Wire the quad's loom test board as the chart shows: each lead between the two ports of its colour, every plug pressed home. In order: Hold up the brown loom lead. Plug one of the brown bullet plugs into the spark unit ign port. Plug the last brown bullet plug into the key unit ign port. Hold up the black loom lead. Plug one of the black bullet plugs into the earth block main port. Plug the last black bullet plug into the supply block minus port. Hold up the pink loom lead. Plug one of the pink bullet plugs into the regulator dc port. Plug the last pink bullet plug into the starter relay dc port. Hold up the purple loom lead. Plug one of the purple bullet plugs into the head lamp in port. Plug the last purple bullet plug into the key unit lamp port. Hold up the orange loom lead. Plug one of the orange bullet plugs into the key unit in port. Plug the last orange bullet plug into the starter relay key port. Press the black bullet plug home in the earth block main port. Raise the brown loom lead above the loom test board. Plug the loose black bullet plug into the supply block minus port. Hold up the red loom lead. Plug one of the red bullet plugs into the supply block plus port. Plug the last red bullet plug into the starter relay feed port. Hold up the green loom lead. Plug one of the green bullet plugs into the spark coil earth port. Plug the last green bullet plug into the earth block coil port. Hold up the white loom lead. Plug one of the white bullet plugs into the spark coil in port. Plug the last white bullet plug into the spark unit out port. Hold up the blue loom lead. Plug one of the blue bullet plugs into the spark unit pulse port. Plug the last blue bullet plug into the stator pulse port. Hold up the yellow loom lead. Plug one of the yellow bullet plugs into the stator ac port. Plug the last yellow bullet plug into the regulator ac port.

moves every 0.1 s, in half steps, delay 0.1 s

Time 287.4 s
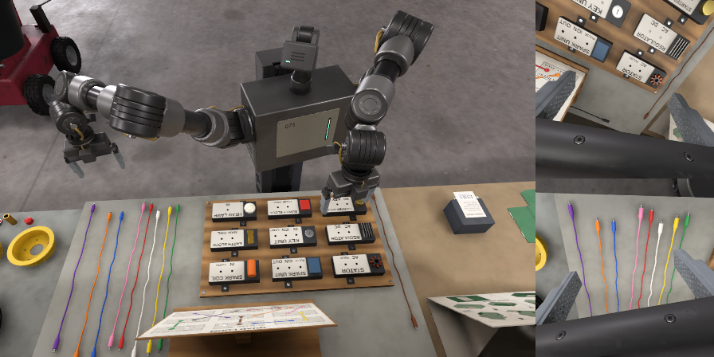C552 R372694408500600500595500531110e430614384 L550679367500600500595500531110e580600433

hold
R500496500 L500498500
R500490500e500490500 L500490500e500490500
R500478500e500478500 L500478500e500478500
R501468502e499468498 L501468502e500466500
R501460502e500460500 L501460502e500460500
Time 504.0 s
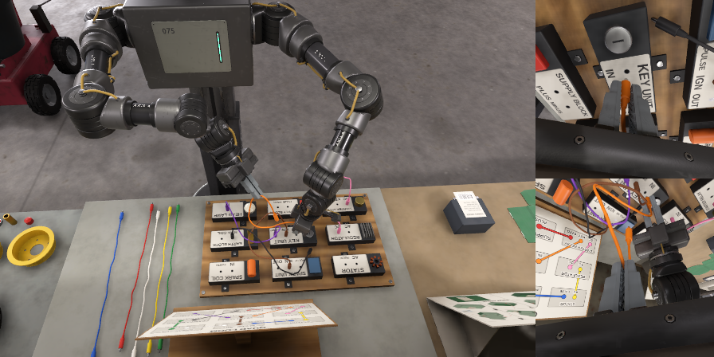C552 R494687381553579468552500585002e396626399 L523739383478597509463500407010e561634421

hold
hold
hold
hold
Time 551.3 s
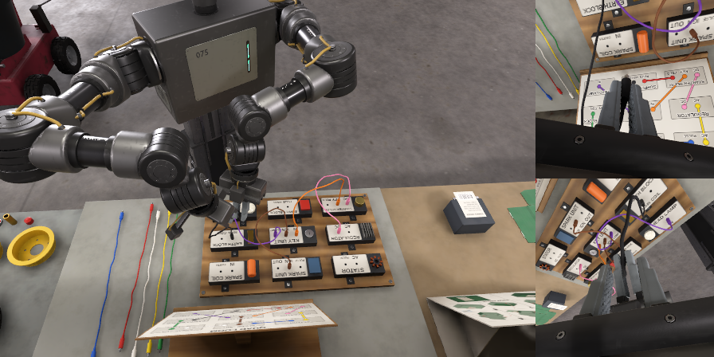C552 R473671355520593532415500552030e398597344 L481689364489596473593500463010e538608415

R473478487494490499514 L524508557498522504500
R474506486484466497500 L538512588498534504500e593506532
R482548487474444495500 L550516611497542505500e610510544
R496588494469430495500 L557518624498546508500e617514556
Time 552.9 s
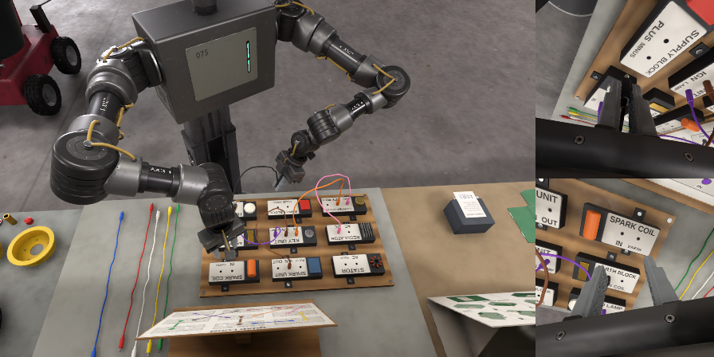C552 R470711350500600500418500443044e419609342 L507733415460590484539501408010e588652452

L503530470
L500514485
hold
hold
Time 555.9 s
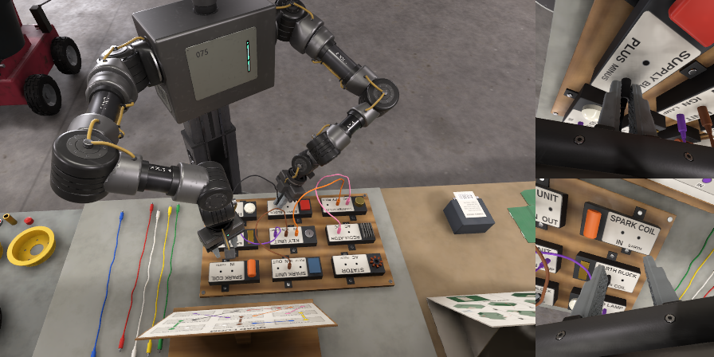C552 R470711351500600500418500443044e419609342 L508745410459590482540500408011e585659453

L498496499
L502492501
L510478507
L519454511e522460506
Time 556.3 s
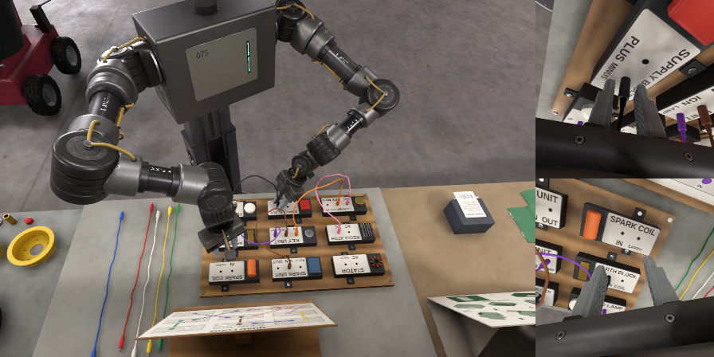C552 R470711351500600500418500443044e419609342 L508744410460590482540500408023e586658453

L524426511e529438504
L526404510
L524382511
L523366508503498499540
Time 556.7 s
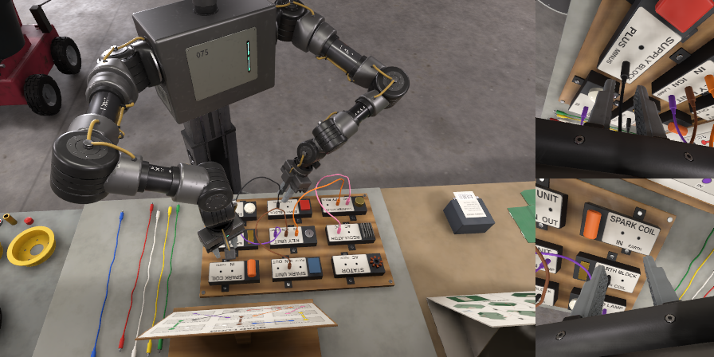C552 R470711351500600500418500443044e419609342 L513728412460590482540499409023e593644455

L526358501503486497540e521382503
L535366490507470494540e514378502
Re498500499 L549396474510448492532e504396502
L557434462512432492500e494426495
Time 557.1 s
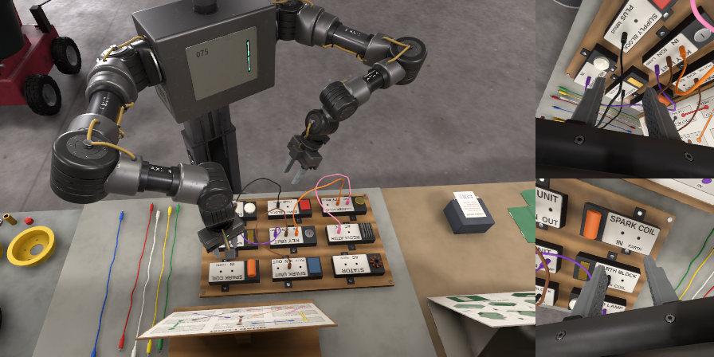C552 R470711351500600500418500443044e419609342 L520700411465591479553500415059e596621455

L560462457508426493500e489446490
L554476459505430494500
L540486470502444496500
L526490481499462497500
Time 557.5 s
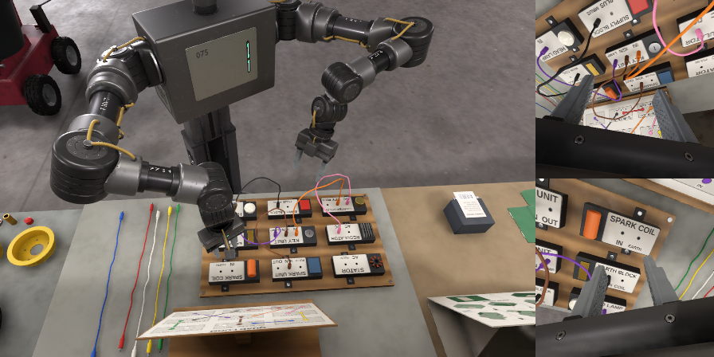C552 R470711351500600500418500443044e419609342 L531692403482594470587501452070e594612454

L513496491499482497500
hold
hold
L500500500500500500500
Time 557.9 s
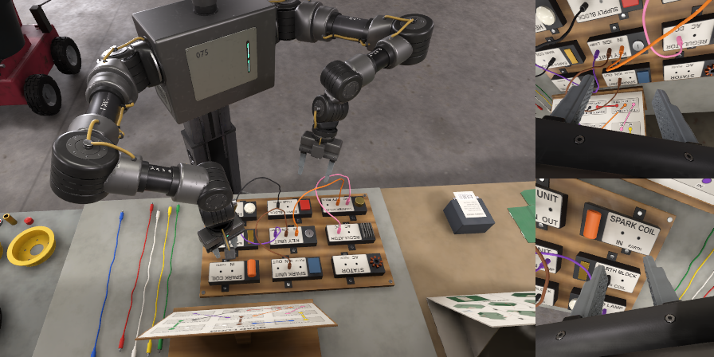C552 R470711351500600500418500443044e419609342 L534692401487594468593500462070e593611453

hold
B499500497
B495500487
L499500502 B489500472
B483501460
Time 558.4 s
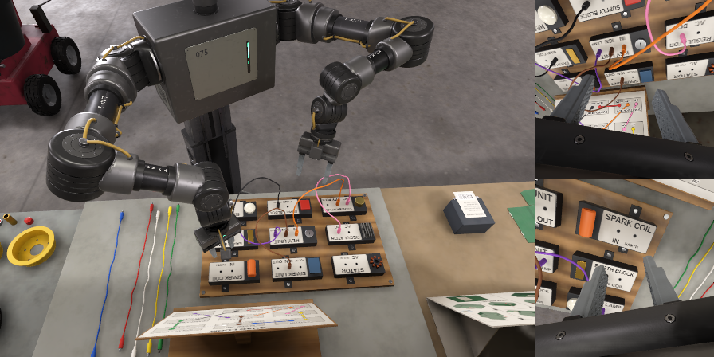C552 R464711352500600500415500447044e411609345 L530692399485594469591500458070e590611448

R490498503 L491496501 B479501450
R490498503 L491496501 B475501444
B472501436
B471501433
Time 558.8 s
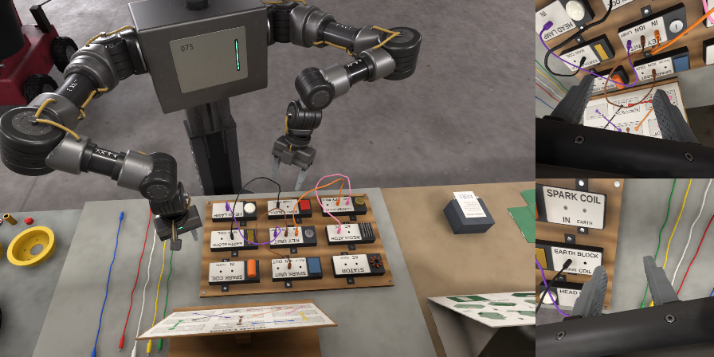C552 R433711361500600500407500464044e381609364 L506692395480594472582500442070e576611432

R502498502 L502500502 B471501432
L500500502 B472501434
B475501438
B479501447
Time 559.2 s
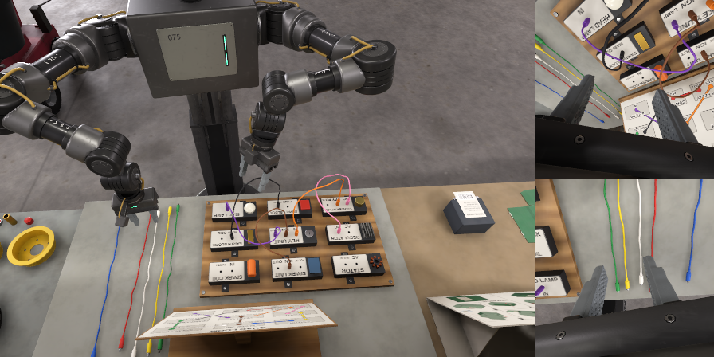C552 R403711378500600500401500483044e353609392 L482691397475594477568500427070e558611419

B483500458
L506502498 B488500471
R508500497 B494500484
L508502497
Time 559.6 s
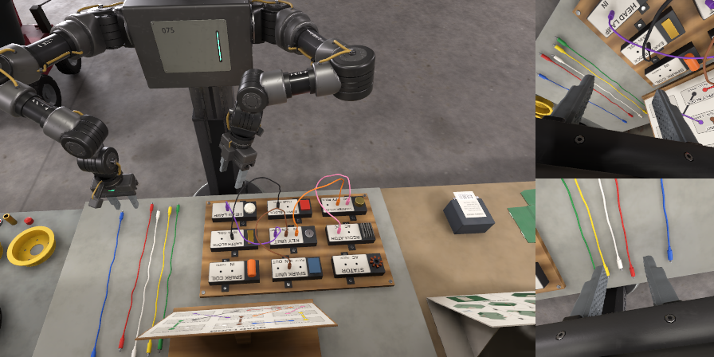C552 R391711388500600500400500492044e342609406 L471691400473594479561500421070e549611414

hold
hold
hold
hold
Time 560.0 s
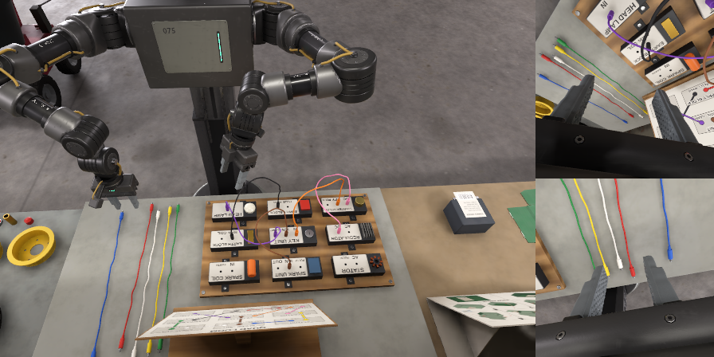C552 R391711387500600500400500492044e342609406 L472692399473594479561500421070e549612414

hold
hold
hold
R502500498
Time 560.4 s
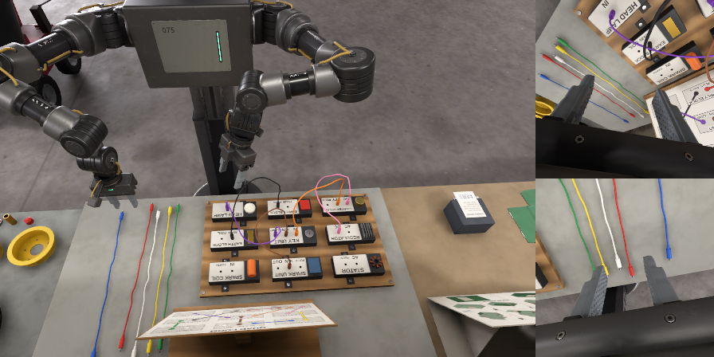C552 R391711388500600500400500493044e342609406 L471692399473594479561500421070e549612414

hold
R498504502
R498522502
R500548500
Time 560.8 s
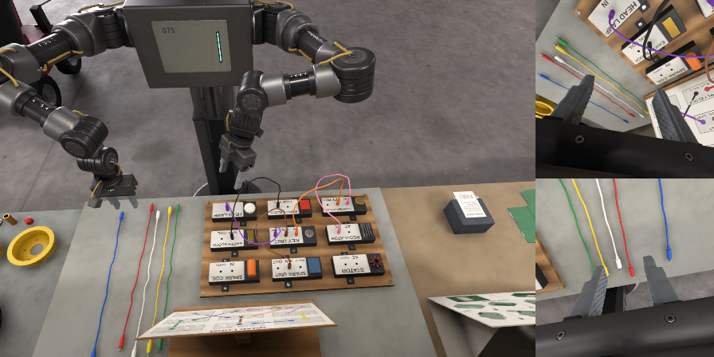C552 R391712388500600500400500493044e342611406 L471692399473594479561500421070e549612414

R502584500
R502608498
R502616498500498500500
R502608498e514594499
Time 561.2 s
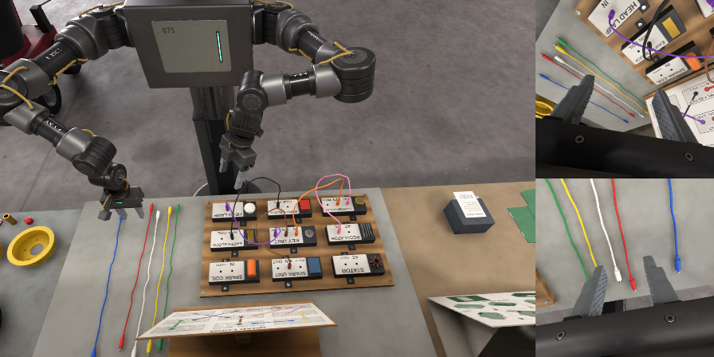C552 R391732387500600500400500492044e345626403 L471692399473594479561500421070e549612414

R502582502
R500554502
R500524500
hold
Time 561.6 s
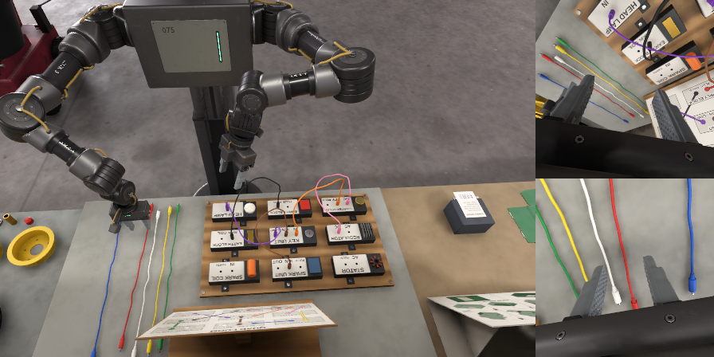C552 R391745387500600500400500492044e347637404 L471692399473594479561500421070e549611414

hold
hold
hold
R502520498500500500480
R504542496
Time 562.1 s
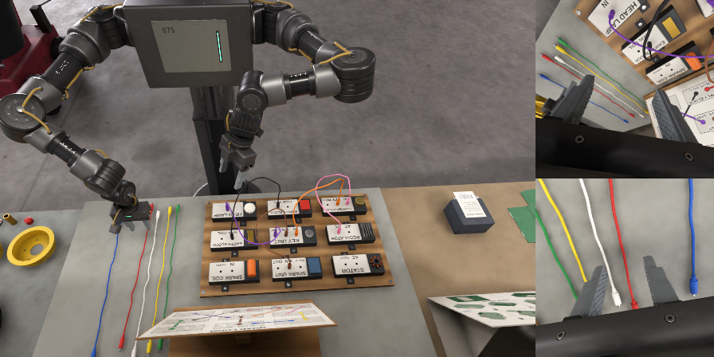C552 R391746387500600500400500492044e347637404 L471692399473594479561500421070e549611414

R504556496
R504554496
R500544498
R500528500
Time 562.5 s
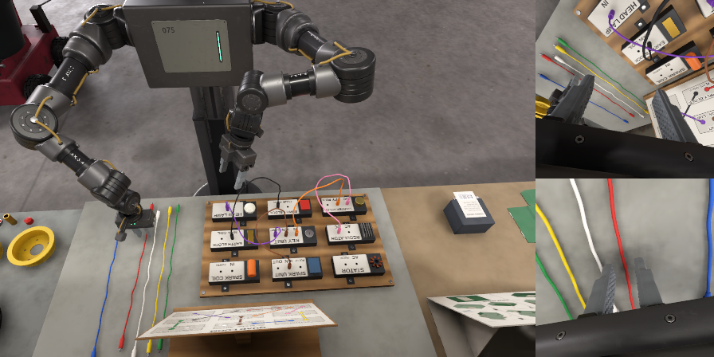C552 R392757386500600500400500492024e351646404 L471692399473594479561500421070e549611414

R500512500
hold
hold
R500502500500500500476
hold
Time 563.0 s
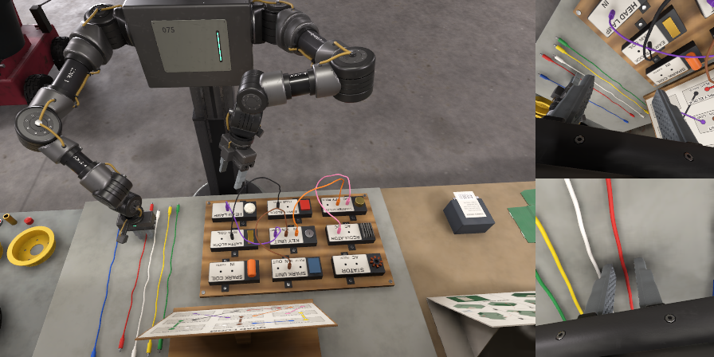C552 R392758386500600500400500492024e351647405 L471692399473594479561500421070e549611414

hold
hold
hold
hold
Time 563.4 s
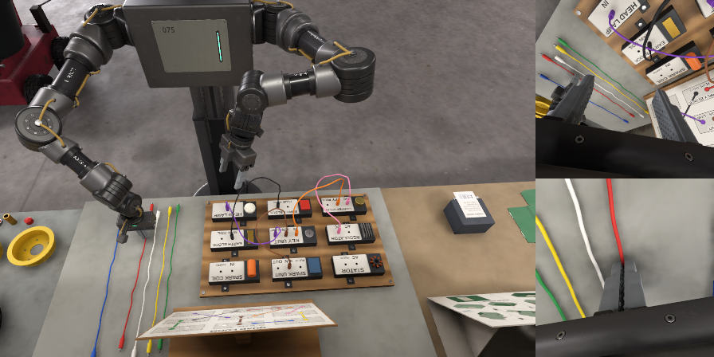C552 R392758386500600500400500492002e351647404 L471692399473594479561500421070e549612414

hold
hold
R500480500 L499504508498496500500
R500454500500498500500 L491508515498492502500
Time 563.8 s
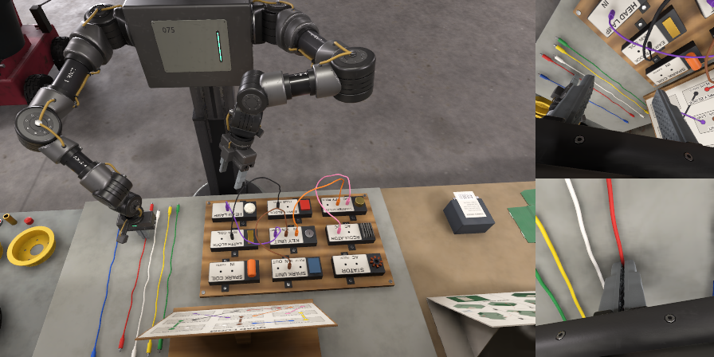C552 R392757386500600500400500492002e351646404 L471692399473594478562500421070e549612414

R500418500500496500500 L453516509496484504500
R500394502500492500500e477422494 L413528492493478507500
R496378500500484500500e481404494 L390550484493480507500
R496370500502478500500 L388572483495482507500
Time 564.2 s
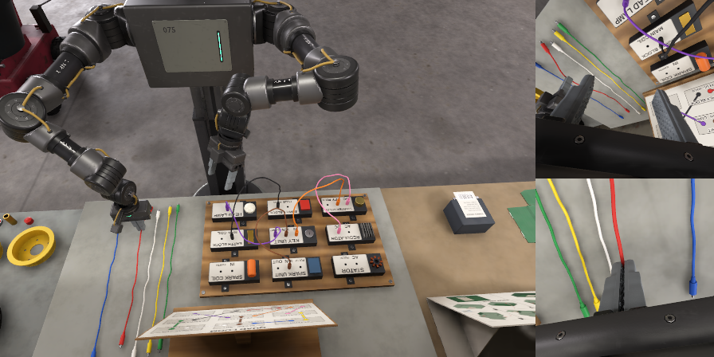C552 R392737386500600499401500485002e346631403 L457698399473592471571499430070e533617407

R496366500502476502500 L406596487
R500364500502476502500 L427612491496496502500e423594491
R502364502502474502500 L439620492498498502500e436598502
R502366502502474500500 L441620494e443598510
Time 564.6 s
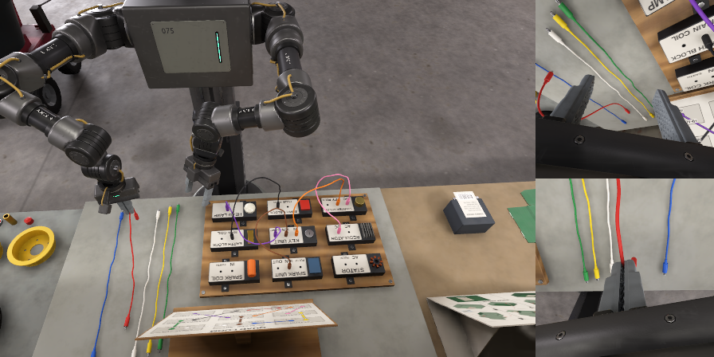C552 R392710386500600499405500468002e342610406 L440719396473591469575500434070e515635405

R500372502502476500500 L441614494e449594515
R496384500502478500500 L447602495e454582519
R498408502500484500500 L461576494e465556515
R500432502500490500500 L476550496
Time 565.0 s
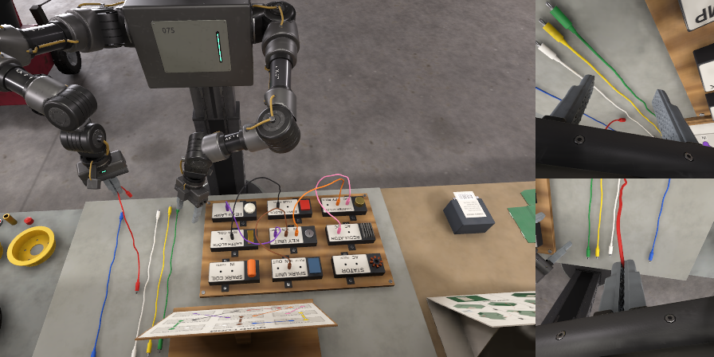C552 R391686387500600500411500454002e340594411 L429740395472591469575500434070e505651408

R502448502 L490524497
R502454500
R504450500e510456515
R510448503e518444518 L500500500
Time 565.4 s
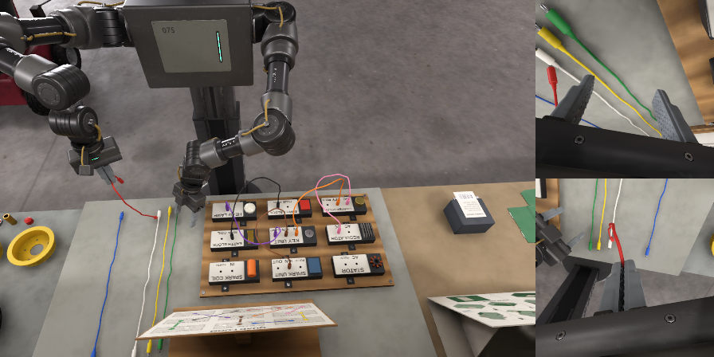C552 R392675387500600500412500453002e340587414 L428743395472591469575500434070e504653409

R531458511e531454509
R552476521
R565488524
R566494522
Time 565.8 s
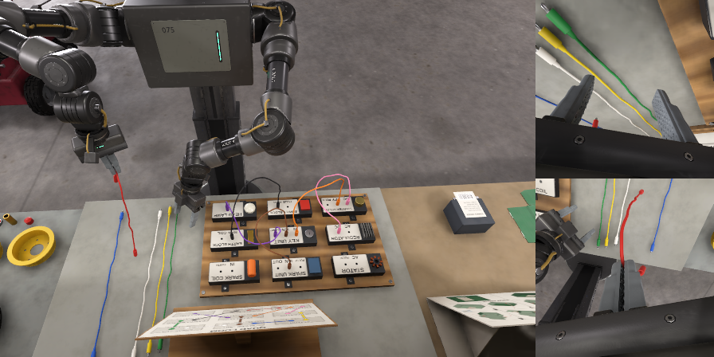C552 R401669390500600499412500453002e347580414 L427743395472591469575500434070e504653409

R562508520
R556526521
R536548515
R517560506
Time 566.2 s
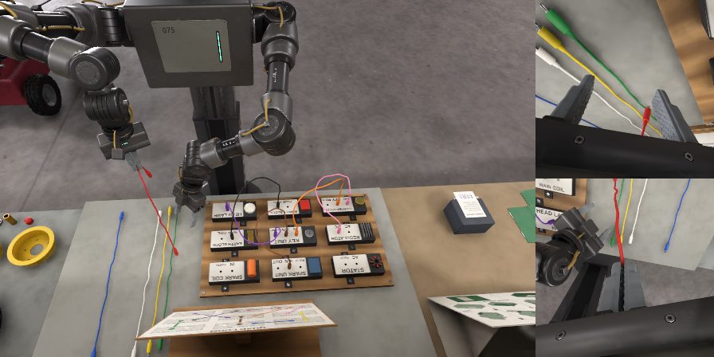C552 R412674394500600500412500453002e356583410 L428743395472591469575500434070e504653409

R502546502
R498520500
R498492500500500500500
R500478502e503480510
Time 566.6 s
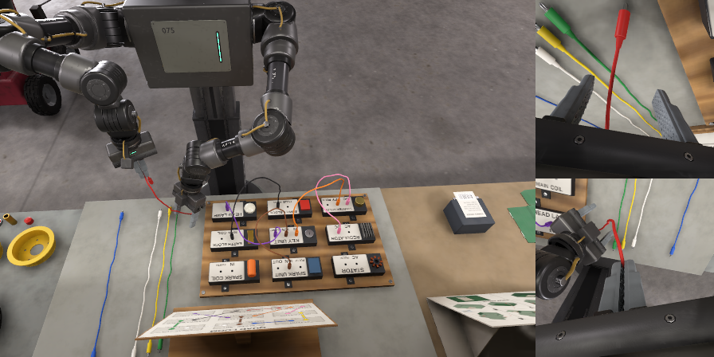C552 R412680394500600500412500453002e357587408 L427743395472591469575500434070e504653409

R502474500
R502480500
R500484500
R498486500
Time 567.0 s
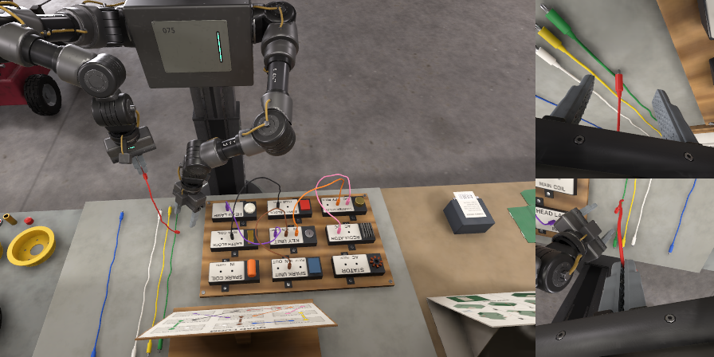C552 R412675394500600500412500453002e357583409 L428743395472591469575500434070e504654409

hold
hold
hold
R502500500
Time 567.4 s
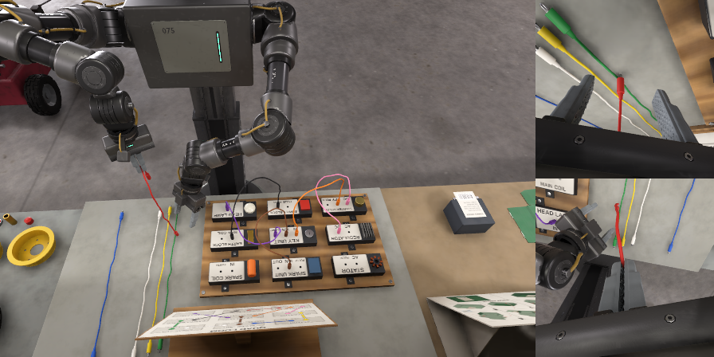C552 R412674394500600500412500453002e356582410 L427743395472591469575500434070e504654409

hold
hold
hold
hold
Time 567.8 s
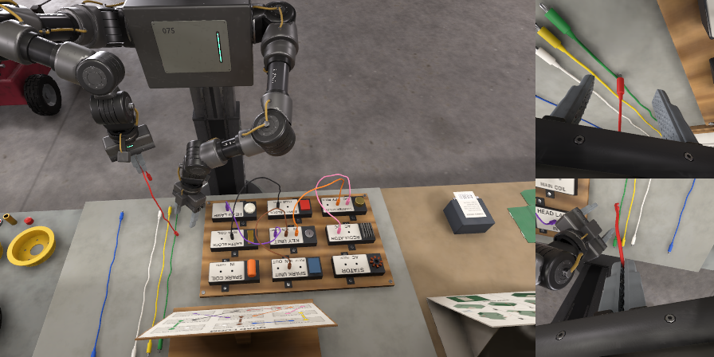C552 R412674394500600500412500453002e357582410 L427743395472591469575500434070e504654409

hold
hold
hold
hold
